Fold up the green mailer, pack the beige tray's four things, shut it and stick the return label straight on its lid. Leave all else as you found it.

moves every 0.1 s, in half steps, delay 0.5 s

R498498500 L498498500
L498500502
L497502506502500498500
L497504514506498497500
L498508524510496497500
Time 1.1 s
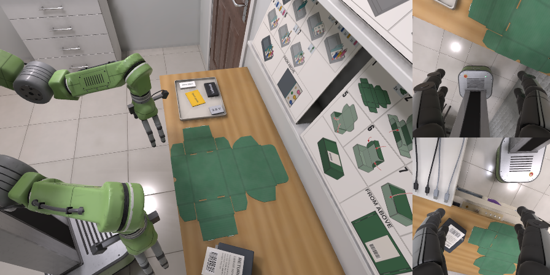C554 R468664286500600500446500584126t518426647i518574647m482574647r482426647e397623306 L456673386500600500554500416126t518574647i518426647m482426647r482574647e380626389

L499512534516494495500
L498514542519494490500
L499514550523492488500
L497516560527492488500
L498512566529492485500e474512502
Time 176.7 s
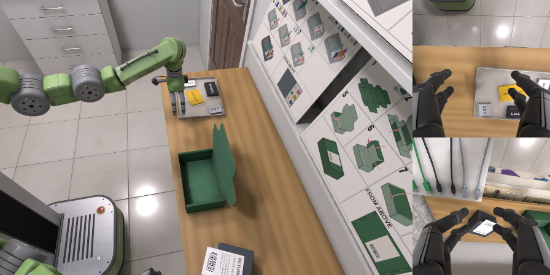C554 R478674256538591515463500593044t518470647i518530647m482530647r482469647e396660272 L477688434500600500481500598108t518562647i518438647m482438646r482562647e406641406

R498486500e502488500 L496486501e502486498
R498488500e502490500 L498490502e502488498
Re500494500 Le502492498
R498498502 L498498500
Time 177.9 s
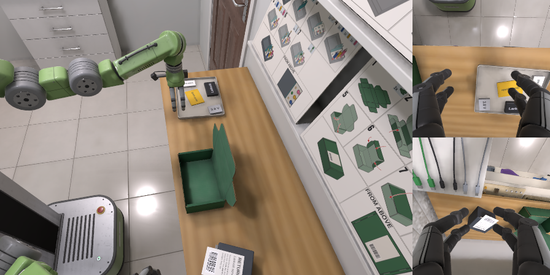C554 R478668257538592515463500593044t518470647i518530647m482530647r482469647e395654272 L477683434500600500481500598108t518562647i518438647m482438646r482562647e406635406

B546537499
B549539499
B548540500
B546538500
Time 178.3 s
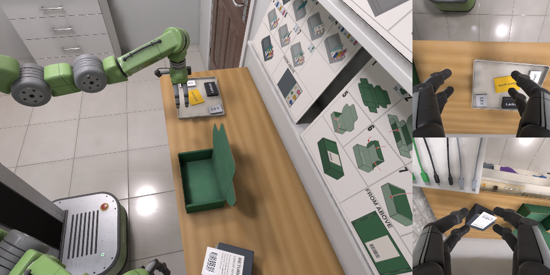C554 R483668262538591515463500593044t518470647i518530647m482530647r482469647e400654277 L482682439500600500481500598108t518562647i518438647m482438646r482562647e411634411

B542534499
R495496497 B536529499
B527522500
B517514500
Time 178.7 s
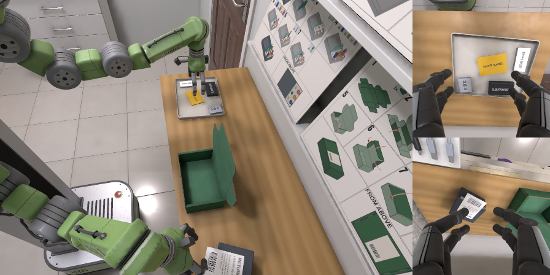C554 R500668283538592514464500593044t518470647i518530647m482530647r482469647e415654296 L500683460500600500481500598108t518562647i518438647m482438646r482562647e426635430

B507506500
hold
hold
hold
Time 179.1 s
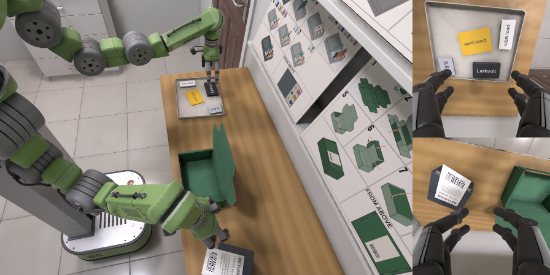C554 R514668300538592514464501593044t518470647i518530647m482530647r482469647e430654314 L514683478500600499482501598108t518562647i518438647m482438646r482562647e441635448

hold
hold
hold
hold
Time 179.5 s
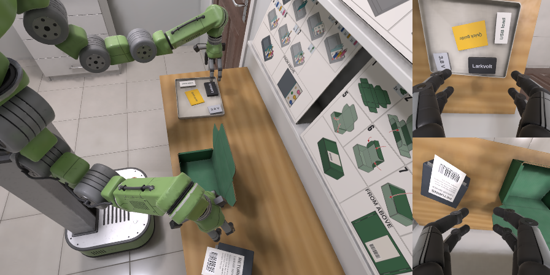C554 R516668303538591514464500593044t518470647i518530647m482530647r482469647e433654318 L516682480500600500482500598108t518562647i518438647m482438646r482562647e445635453

hold
hold
hold
hold
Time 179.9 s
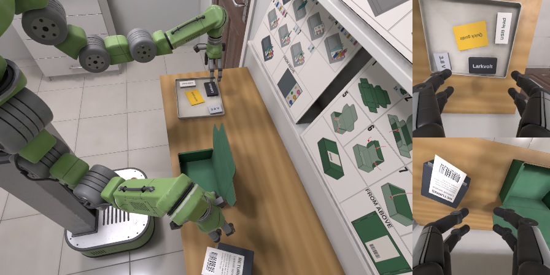C554 R517668303538592514464500593044t518470647i518530647m482530647r482469647e434654318 L516683480500600499482500598108t518562647i518438647m482438646r482562647e445634453

hold
hold
hold
L496524499
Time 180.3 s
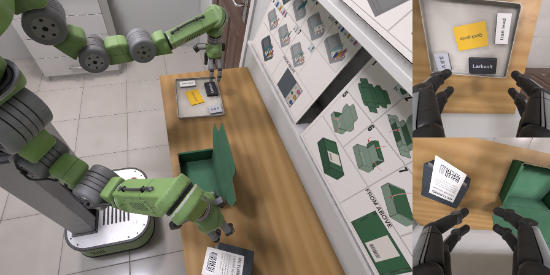C554 R516668302538591514464500593044t518470647i518530647m482530647r482469647e434654318 L516682480500600500482500598108t518562647i518438647m482438646r482562647e445635453

L498554502
L497578504
L499584504
L498580502
L496564501502500498500
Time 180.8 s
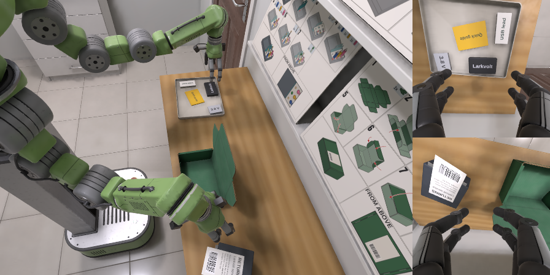C554 R516668303538592514464500593044t518470647i518530647m482530647r482469647e434654318 L516683480500600500482500598108t518562647i518438647m482438646r482562647e445635453

L496544501
L498530500
L498522500
L498518500
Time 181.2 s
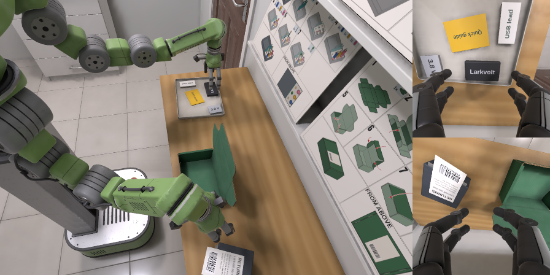C554 R516668303538591514464500593044t518470647i518530647m482530647r482469647e434654318 L516695480500600499482501598108t518562647i518438647m482438646r482562647e444641453

L498512500
hold
hold
hold
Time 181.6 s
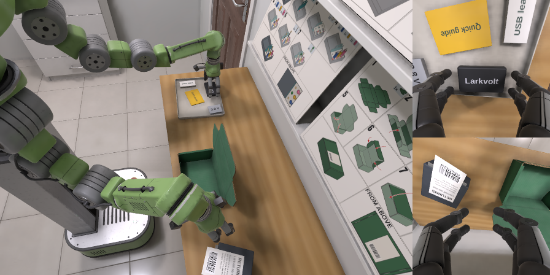C554 R516668303538591514464500593044t518470647i518530647m482530647r482469647e434654318 L516708481500600500482500598108t518562647i518438647m482438646r482562647e444645452

hold
hold
L498498498
hold
hold
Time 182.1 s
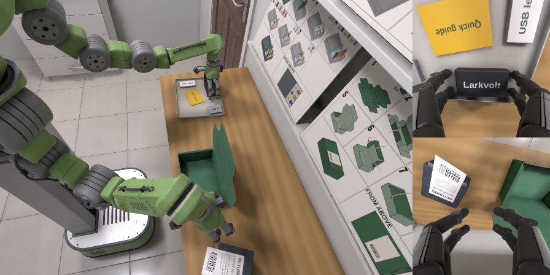C554 R516668303538592514464500593044t518470647i518530647m482530647r482469647e434654318 L516712481500600500482500598108t518562647i518438647m482438646r482562647e444646452

hold
Lt500493500i500506500m500506500r500494500
Lt500487500i500511500m500512500r500489500
Li500512500m500512500r500488500
Lt500500501i500504501m500503501r500497501
Lt500497500i500509501m500509501r500492501
Lt500491500i500516501m500516501r500485501
L496490501t500489500i500516501m500517501r500483501
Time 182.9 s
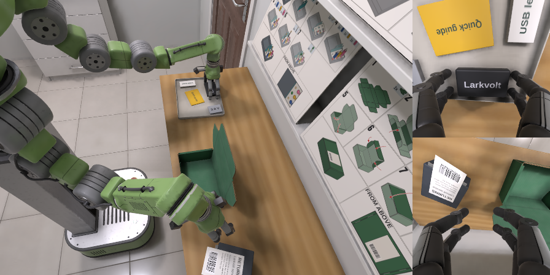C554 R516668303538592514464500593044t518470647i518530647m482530647r482469647e434654318 L516712480500600500482500598108t518562647i518438647m482438646r482562647e444646452

L496474501i500516501
L498452500
L498434498i500515501
L498422500m500515500
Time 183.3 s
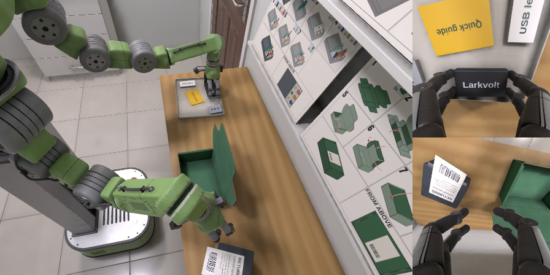C554 R516668303538592514464500593044t518470647i518530647m482530647r482469647e434654318 L516711480500600500482500598094t518555647i518445647m482445647r482555647e444646452

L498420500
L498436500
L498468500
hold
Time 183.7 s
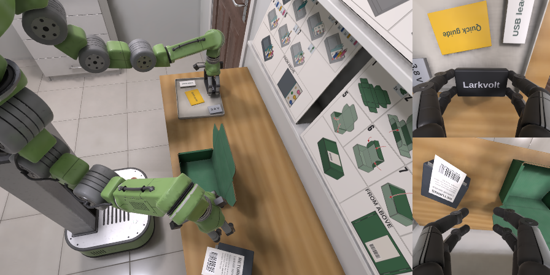C554 R516668303538592514464500593044t518470647i518530647m482530647r482469647e434654318 L516704481500600500482500598091t518554647i518446647m482447647r482554647e443645452

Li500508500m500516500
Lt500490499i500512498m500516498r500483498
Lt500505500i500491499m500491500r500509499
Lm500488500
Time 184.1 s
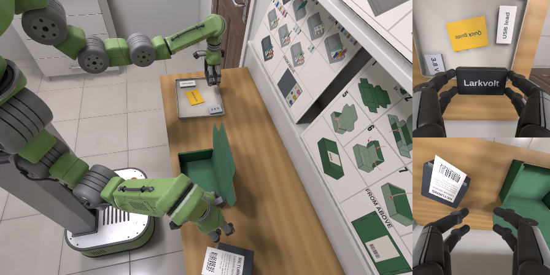C554 R516668303538592514464500593044t518470647i518530647m482530647r482469647e434654318 L516690480501600501482500598088t518552647i518448647m482447647r482554647e444639452

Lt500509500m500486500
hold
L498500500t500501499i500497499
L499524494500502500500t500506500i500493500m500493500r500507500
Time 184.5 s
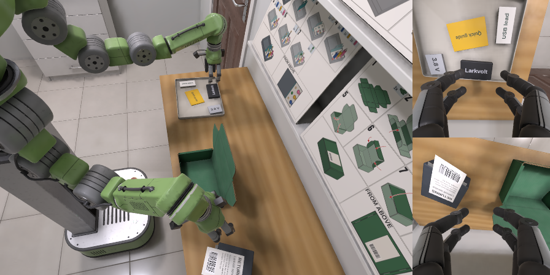C554 R516668303538592514464500593044t518470647i518530647m482530647r482469647e434654318 L516690480500600500482500598059t518540647i518465647m482465647r482535647e444638452

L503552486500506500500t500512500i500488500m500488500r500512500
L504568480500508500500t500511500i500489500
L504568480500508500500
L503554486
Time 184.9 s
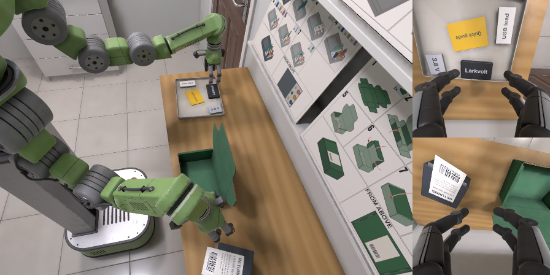C554 R516668303538592514464500593044t518470647i518530647m482530647r482469647e434654318 L516690480500600500482500598081t518549647i518452647m482452647r482549647e444638452

L499536496500502498500
L498526500
L496524499
L498514500
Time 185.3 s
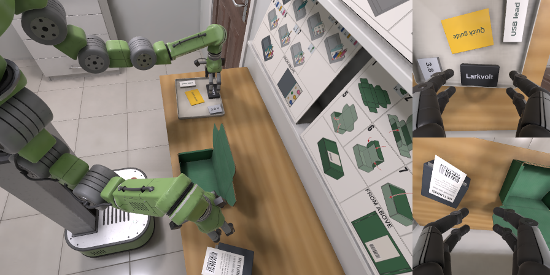C554 R516668303538592514464500593044t518470647i518530647m482530647r482469647e434654318 L517702477499600500486500599103t518560647i518441647m482441647r482559647e444642451

hold
hold
hold
Lt500494500i500504500m500504500r500497500
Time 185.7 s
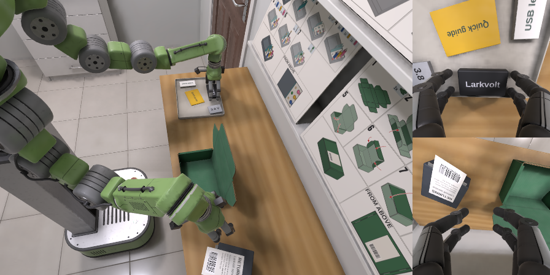C554 R516668303538592514464500593044t518470647i518530647m482530647r482469647e434654318 L517709476499600500487500599105t518561647i518440647m482440647r482560647e444645450

Lt500488500i500510500m500510500r500491500
Lt500488500i500512500m500512500r500489500
Lt500498500i500501500m500501500r500499500
Lt500497501i500509501m500509501r500493501
Lt500489501i500520501m500519501r500482501
Lt500483500i500528499m500528499r500474499
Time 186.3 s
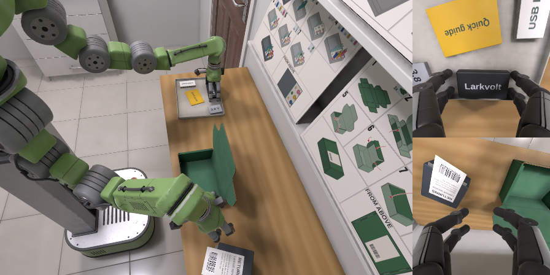C554 R516668303538592514464500593044t518470647i518530647m482530647r482469647e434654318 L517711476500600500487500599105t518561647i518440647m482440647r482560647e444646450

Lm500526499
Lt500483500m500525499
hold
hold
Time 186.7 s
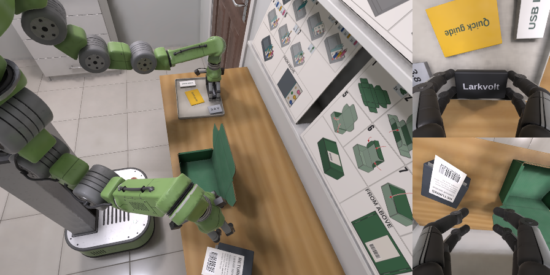C554 R516668303538592514464500593044t518470647i518530647m482530647r482469647e434654318 L517711476500600500487500599093t518554647i518446647m482446647r482555647e444646450

hold
L498494500
L498478500
L498458500
L498436500e502484500
L498422500e510480502
L498418500e509470504
L498432502
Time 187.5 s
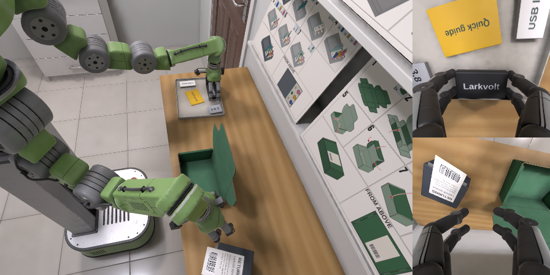C554 R516668303538592514464500593044t518470647i518530647m482530647r482469647e434654318 L517711476500600500487500599090t518553647i518447647m482447647r482554647e444646450

L498462502
hold
hold
L487496475
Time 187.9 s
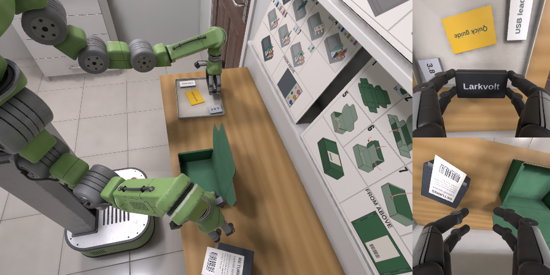C554 R516668303538592514464500593044t518470647i518530647m482530647r482469647e434654318 L517699476500600500487500599090t518553647i518447647m482447647r482554647e444643450

L472494447500498500500
L458494422
L451492407
L446494393500498502500
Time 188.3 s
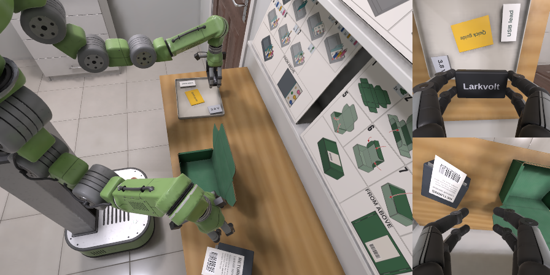C554 R516668303538591514464500593044t518470647i518530647m482530647r482469647e433654318 L517690476500600500487500599090t518553647i518447647m482447647r482554647e445639451

L443494387
L441494384498498502500
L439494384498498502500
L439494384498496502500
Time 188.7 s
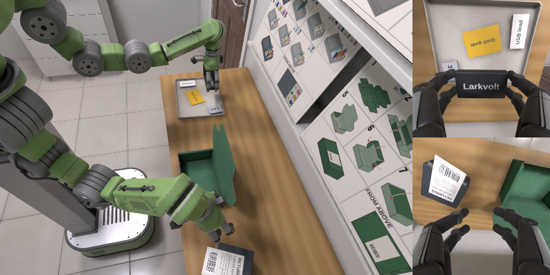C554 R516668303538592514464500593044t518470647i518530647m482530647r482469647e433653318 L514690469500600500487500599090t518553647i518447647m482447647r482554647e439643445

L444494381
L461494378
L482498376497498504500
L505500374
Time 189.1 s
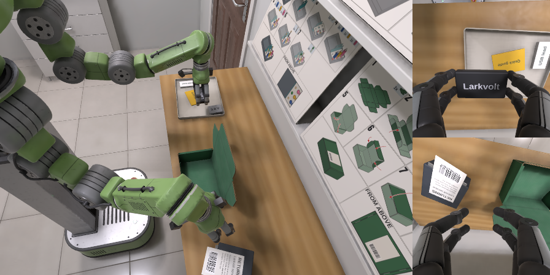C554 R516668302538592514464500593044t518470647i518530647m482530647r482469647e434653318 L501688443501600501485499599090t518553647i518447647m482447647r482554647e426647434

L521500372498498502500
L527500373498498500500
L527500373
L527500373
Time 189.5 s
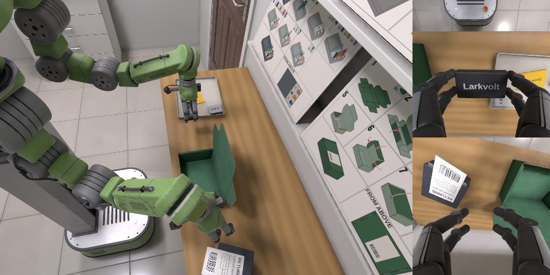C554 R516668302538592514464500593044t518470647i518530647m482530647r482469647e434653318 L490687421501600501483499599090t518553647i518447647m482447647r482554647e416646425

L527502373
L527506373
L528514381
L519544414
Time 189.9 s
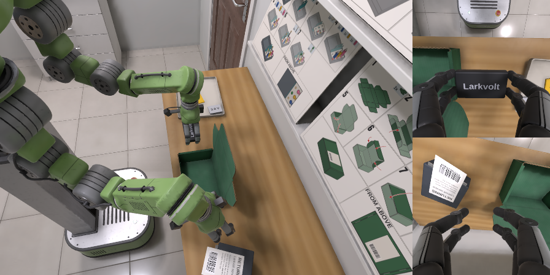C554 R516668303538592514464500593044t518470647i518530647m482530647r482469647e434654318 L493688391499600501481499598090t518553647i518447647m482447647r482554647e422642415

L510574451
L502582480
L499566494e501534496
L498544500e500526500
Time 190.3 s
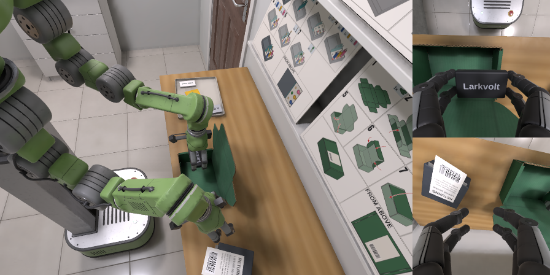C554 R516668302538591514464500593044t518470647i518530647m482530647r482469647e433654318 L500689363499600501481499598090t518553647i518447647m482447647r482554647e433636400

L498526502e500514500
L498516502e500508500
Re502500498 L498516502e502508498
L498508502
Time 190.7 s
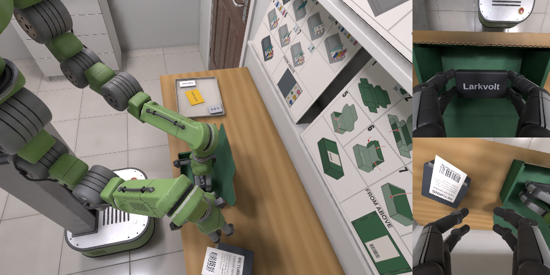C554 R516668302538592514464500593044t518470647i518530647m482530647r482469647e433654318 L503702350499600501481499598090t518553647i518447647m482447647r482554647e439637392

hold
L498498502
hold
Lt500487500i500519500m500519500r500481500
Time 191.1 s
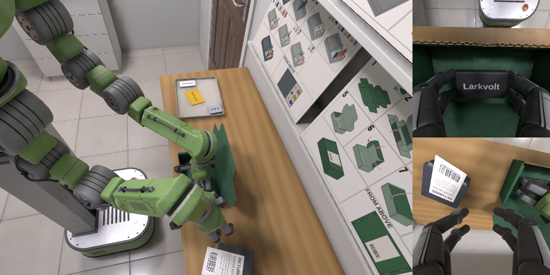C554 R516668302538591514464500593044t518470647i518530647m482530647r482469647e434654318 L503710350499600500481500598090t518553647i518447647m482447647r482554647e438640392

Lt500496500i500506500m500506500r500493500
Lt500501500i500499500m500499500r500501500
Lt500501500i500499500m500499500r500501500
L498498502t500502500i500498500m500498500r500502500
Lt500502500i500498500m500498500r500502500
Lt500506500i500494500m500494500r500506500
Lt500506500i500494500m500494500r500506500
Lr500504500
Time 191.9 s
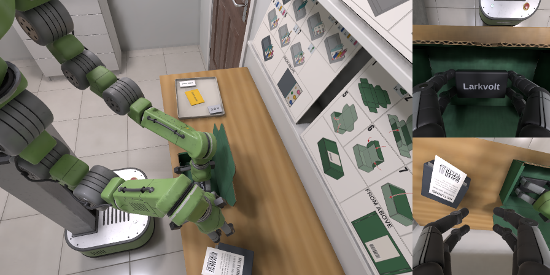C554 R516668302538592514464500593044t518470647i518530647m482530647r482469647e434654318 L503711350500600500481500598093t518555647i518445647m482446647r482555647e438641392

hold
Lm500499500
hold
L498494502
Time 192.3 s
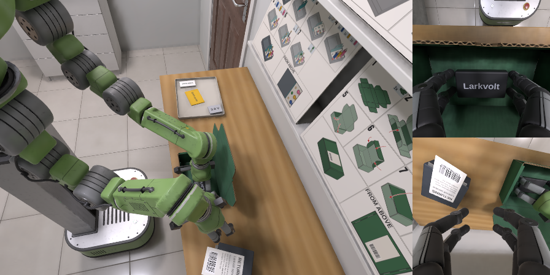C554 R516668302538591514464500593044t518470647i518530647m482530647r482469647e434654318 L503711350500600500481500598102t518559647i518441647m482442647r482559647e438641392

L498470502
L498442502
L497414505
L493404517
L485418554
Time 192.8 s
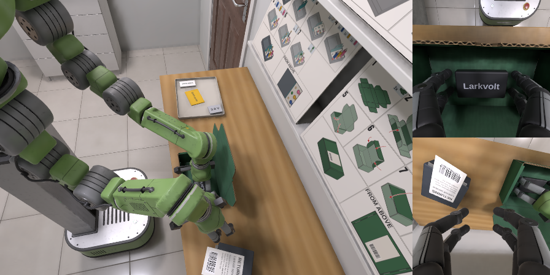C554 R516668302538591514464500593044t518470647i518530647m482530647r482469647e434654318 L503711350500600500481500598107t518562647i518439647m482439647r482562647e438641392

L475448595
L470476620e460524566
L468490628502496502500e458528567
L466498630504480503500e457522565
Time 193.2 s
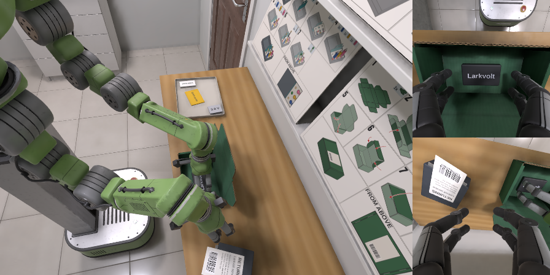C554 R516668302538592515464500593044t518470647i518530647m482530647r482469647e434654318 L503700350500600500481500598108t518562647i518439647m482439647r482562647e438637393

L466500630504462503500
L466500630502452502500
L468498630502448502500
L470498631502446502500e466512546
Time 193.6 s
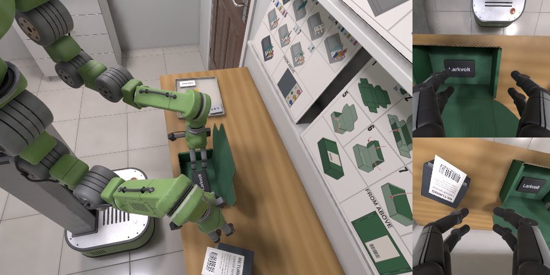C554 R516668303538592515464500593044t518470647i518530647m482530647r482469647e434654318 L498688371501600499481501598108t518562647i518438647m482439647r482562647e430638404

L474498633502446502500
L482498633502448502500
L490496635502448502500
L494498633502446502500
